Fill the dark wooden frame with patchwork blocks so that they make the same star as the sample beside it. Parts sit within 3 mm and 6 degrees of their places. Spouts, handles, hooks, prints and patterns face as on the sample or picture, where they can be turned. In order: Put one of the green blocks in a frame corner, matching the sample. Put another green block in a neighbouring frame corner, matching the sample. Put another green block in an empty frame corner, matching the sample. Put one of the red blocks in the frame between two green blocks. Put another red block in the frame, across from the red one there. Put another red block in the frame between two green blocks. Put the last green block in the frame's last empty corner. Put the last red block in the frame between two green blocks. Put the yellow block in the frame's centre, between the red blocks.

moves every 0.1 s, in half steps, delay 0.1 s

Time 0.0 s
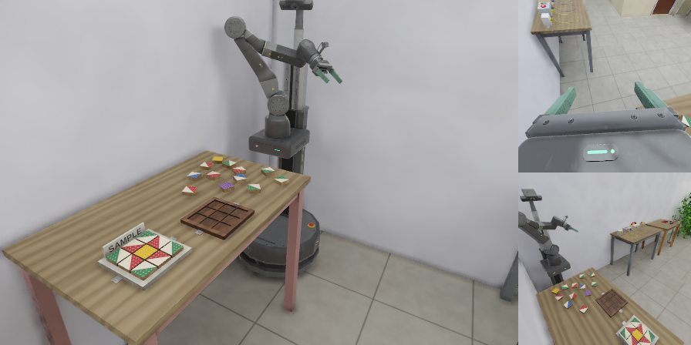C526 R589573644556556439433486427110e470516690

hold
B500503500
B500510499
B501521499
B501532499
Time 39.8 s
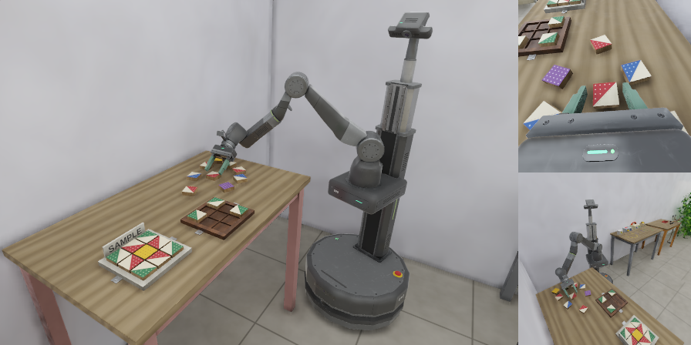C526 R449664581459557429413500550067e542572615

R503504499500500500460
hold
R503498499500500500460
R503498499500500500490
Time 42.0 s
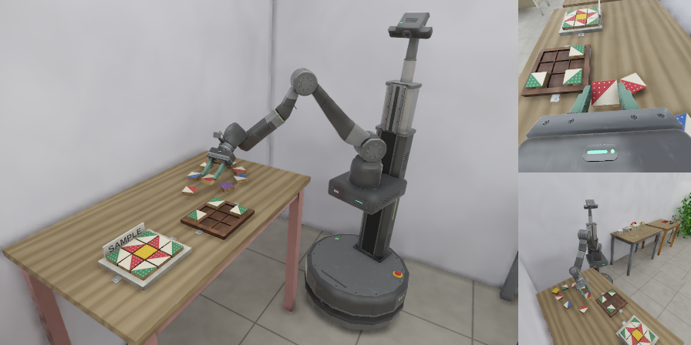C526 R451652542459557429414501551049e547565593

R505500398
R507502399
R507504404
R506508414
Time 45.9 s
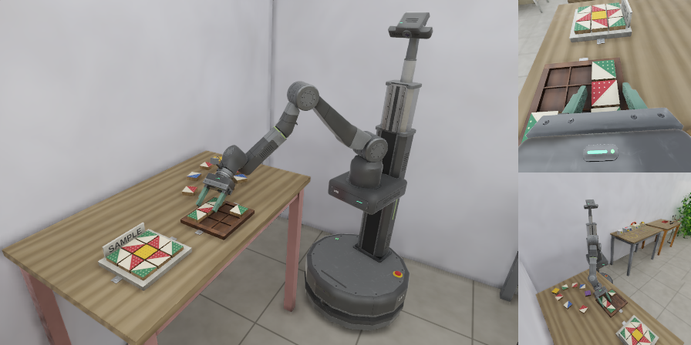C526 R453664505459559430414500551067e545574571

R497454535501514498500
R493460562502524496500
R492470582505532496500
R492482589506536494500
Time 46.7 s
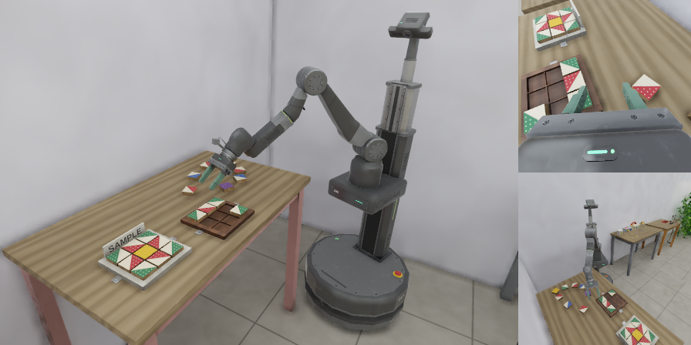C526 R449653535439565454441502581067e554559582

R493500592505538496500
R493500592504538497500
R493500592504538500500
R493498592504536502500
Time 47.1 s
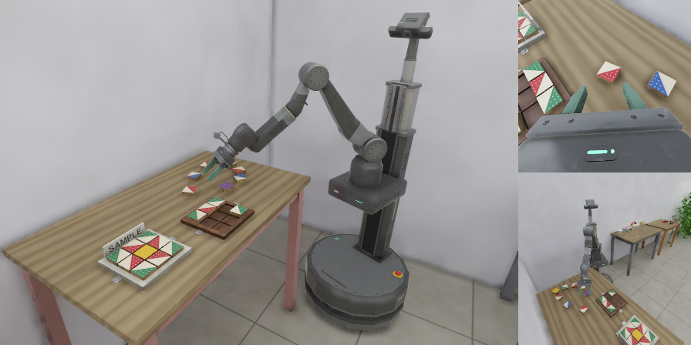C526 R447653555431567475466501594067e556557587

R493498592503536504500
R495498593503538504500
R495498593502538505500
R495498593501538507500
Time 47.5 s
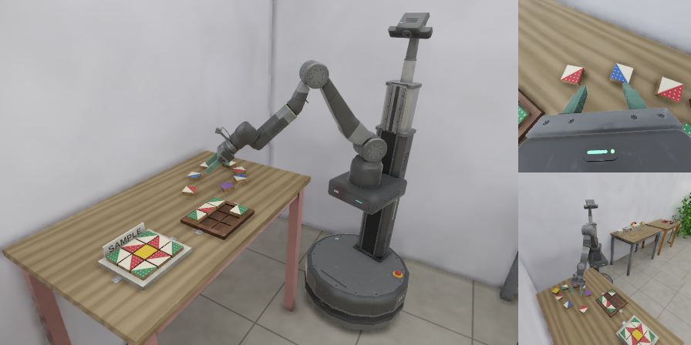C526 R444653575425566496494499600067e556556591

R495500597502538508500
R494500595501536510500
R494502590500534509500
R492506585500532509500
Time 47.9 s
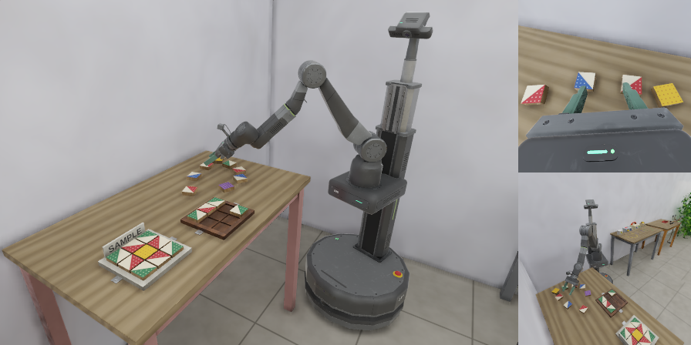C526 R442654596423561517521499598067e554558596

R492512564501526507500
R493514542502518505500
R498508520
hold
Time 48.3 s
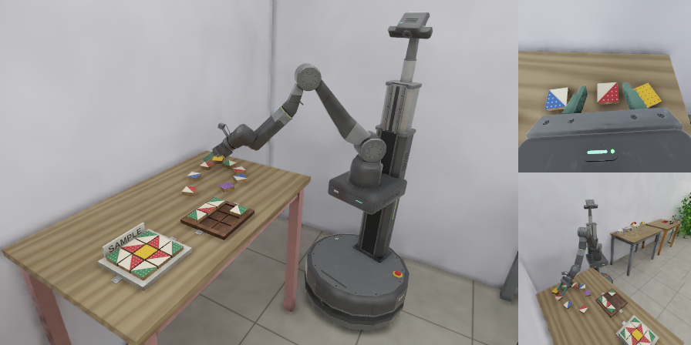C526 R440656608424558530537500593067e551561598

hold
R503496499
R500502500
R490524506
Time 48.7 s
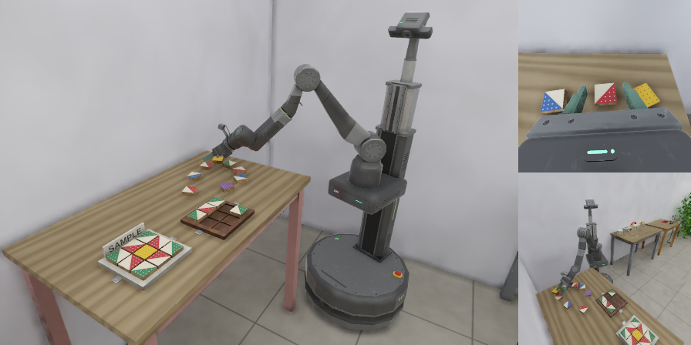C526 R440657609424558531537500593067e550561598

R481544510
R485542507
R495526502499498502460
R500510500499498502460
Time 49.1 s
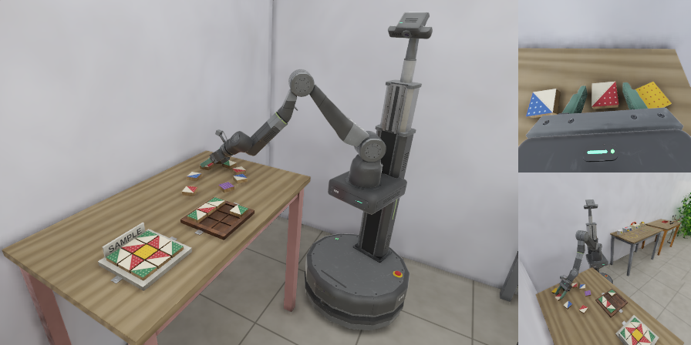C526 R437665610424558530537500593067e546566599

R502504501500500500460
hold
R503498499500500500460
R504498500500500500490
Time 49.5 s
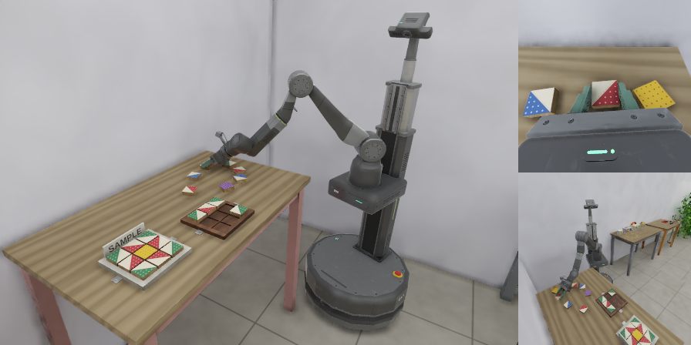C526 R436666610424558530537500593049e545568600

R504498502502500501490
R502498501502500501490
hold
R503498499
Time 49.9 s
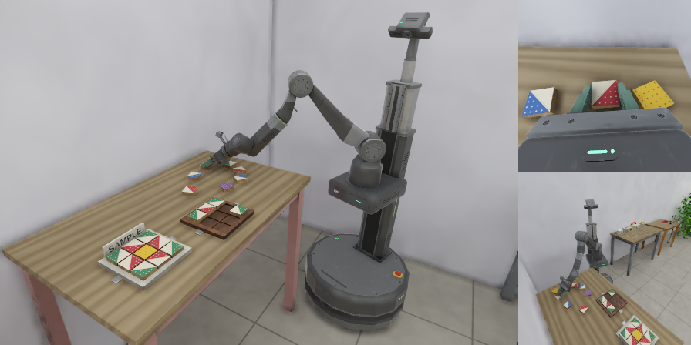C526 R436666610424557530537500593049e545568600

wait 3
R503480499
R504460493499498502500
R511446472500490500500
R518444446500482496500
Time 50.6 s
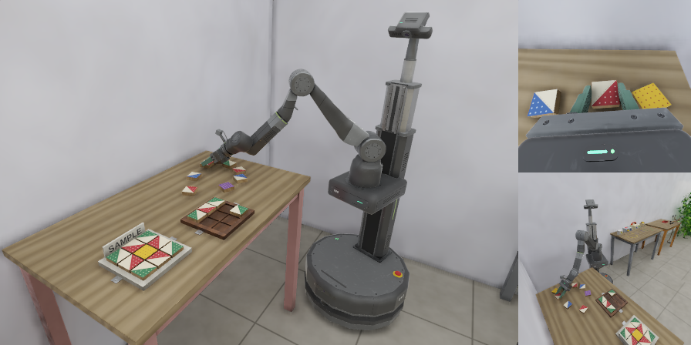C526 R437662610424557530536500593049e546565600

R525456420499474493500
R530474403500470491500
R532488399501468489500
R533494397500466488500
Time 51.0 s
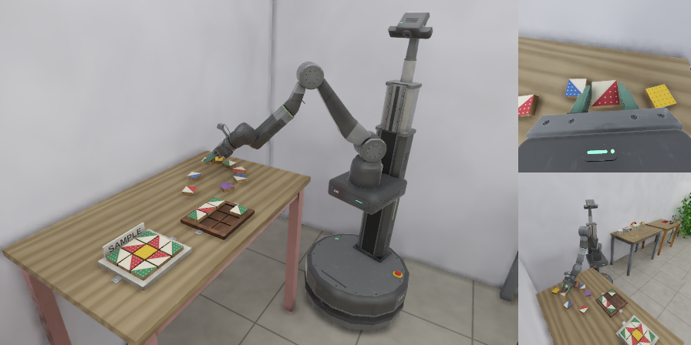C526 R442653594422561516519499598049e554558595

R535498398499466490500
R535498398499466490500
R535500398499466493500
R535498398498464495500e515494469
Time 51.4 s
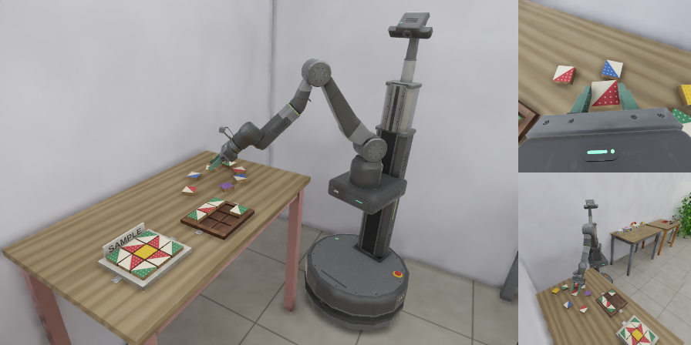C526 R450653569426567494490498600049e560554587

R533498402497464496500e513496473
R533498402496464498500
R533498402496466498500
R535498403496466500500
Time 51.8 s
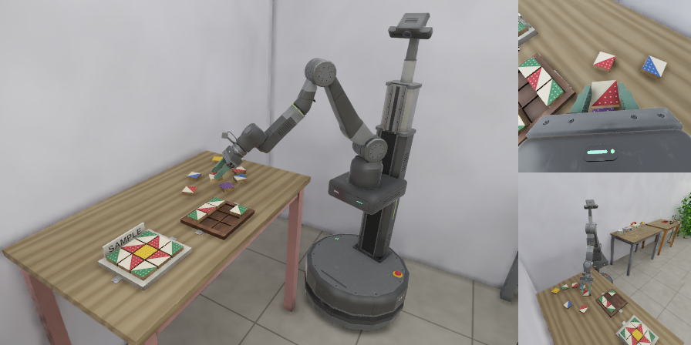C526 R456653550432569477467500595049e562553583

R536498401495464502500
R536498401494464503500
R533496402494464506500
R534496400494466506500
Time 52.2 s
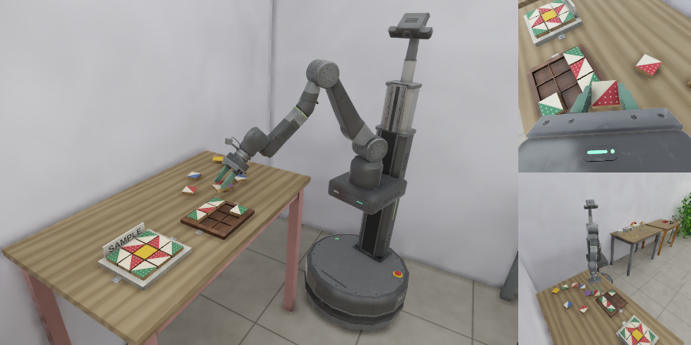C526 R464653528440567457444502583049e563554576

R537498399493466508500
R537500399492466510500
R534504405492468510500
R531508414493472508500
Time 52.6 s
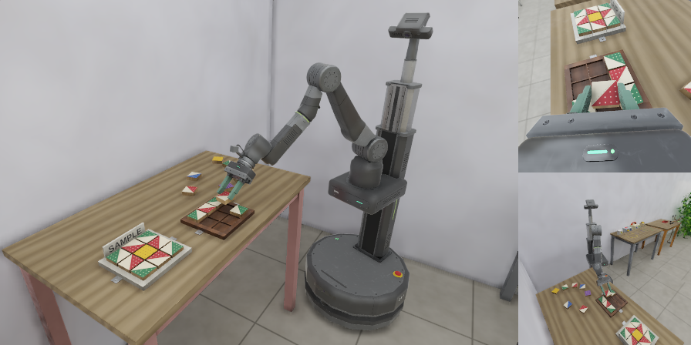C526 R471653506450562440424502565049e563557569

R526514436494480506500
R517520461498486504500
R508518481499492502500
R505514496
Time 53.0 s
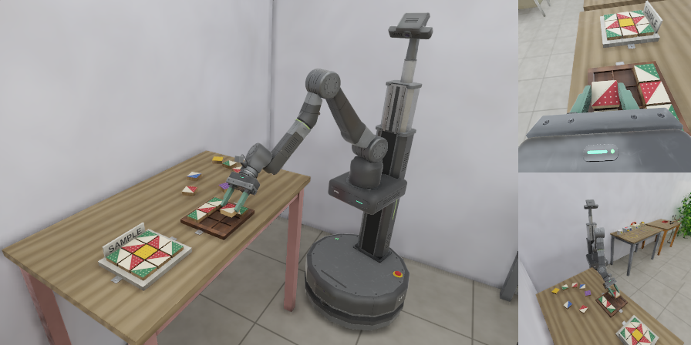C526 R477657492458558430415500552049e561561562

hold
hold
hold
hold
hold
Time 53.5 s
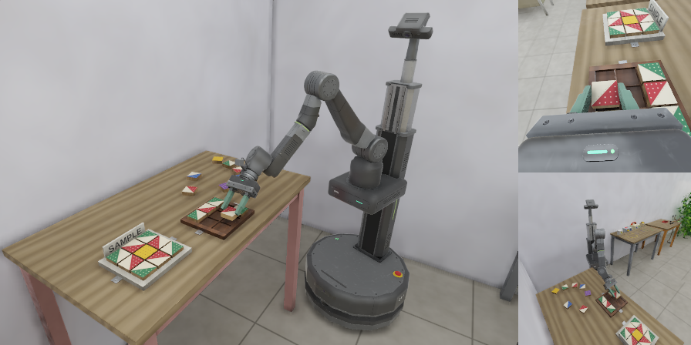C526 R477659491458557429414500551049e560562561

hold
R500510500
R501520503503500499500
R502520501
R502512501500500500500
R502510501
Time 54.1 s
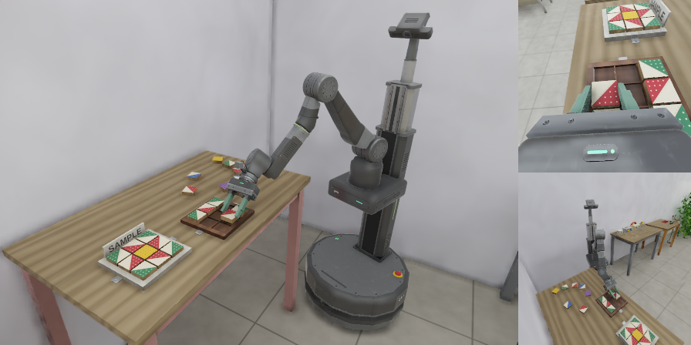C526 R477662491459558430414500551049e559564560

R502508501
R502504501
hold
hold
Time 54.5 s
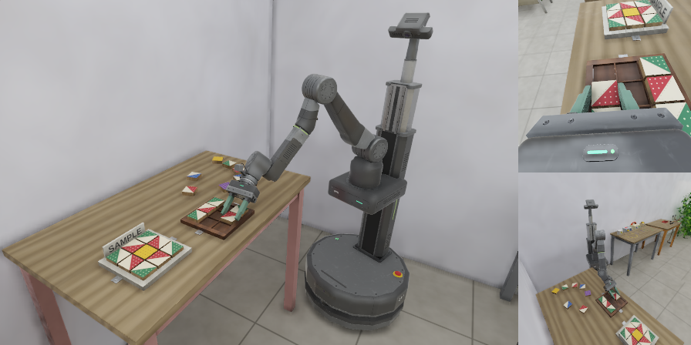C526 R477664491459558430414500551049e558565560

R503498499500500500518
hold
R502498501
hold
hold
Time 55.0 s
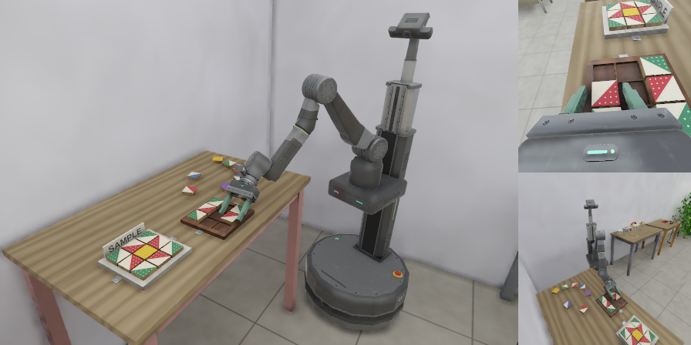C526 R477664491459558430414500551067e558565560

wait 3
R502480501
R502462508
R503452536499506502500
R505456566499510502500
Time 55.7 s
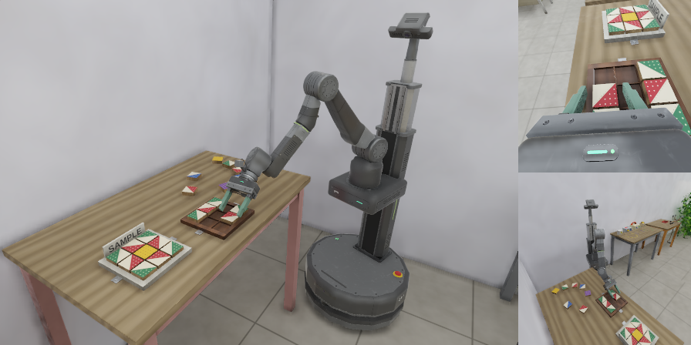C526 R477659493458558430414500551067e560563561

R507466591500512500500
R508480602501514498500
R508490607500516500500
R508496607500516500500
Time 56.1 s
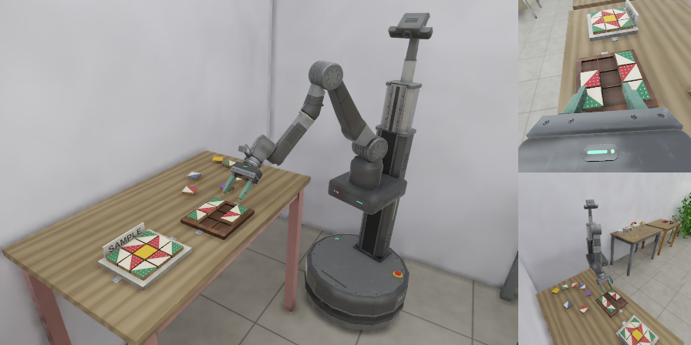C526 R478653513451558435420500560067e565554571

R508498607501516498500
R507498609501516498500
R508498607500516500500
R508500607500516500500
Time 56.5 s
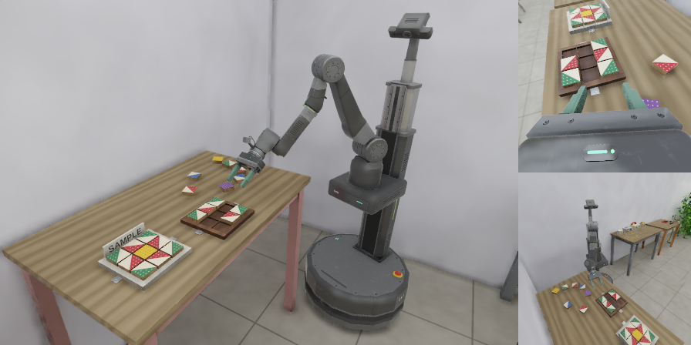C526 R479653537444558441428501569067e568549580

R508500607502516501500
R508498607502516501500
R508498607499516502500
R510498608499516502500
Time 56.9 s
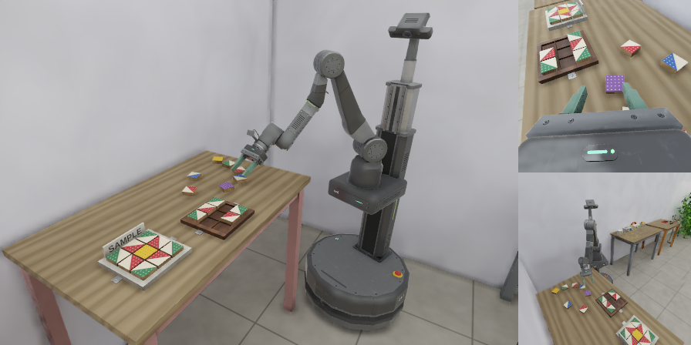C526 R480653560437558448436500577067e570546590

R509500610500516500500
R508500607500516500500
R506504601502516501500
R503508591502516501500
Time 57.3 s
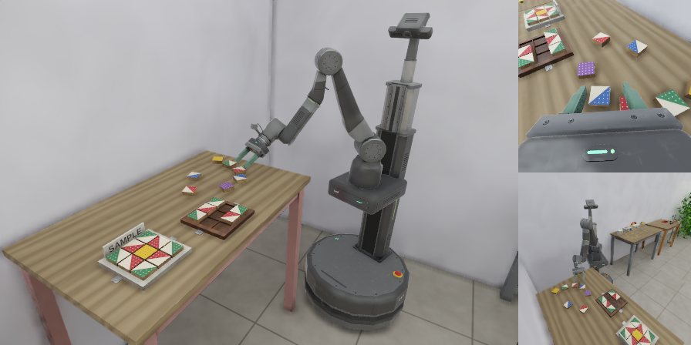C526 R481653584431557455446501584067e572545600

R499514568500512500500
R499516543500508500500
R498510520
R500504504
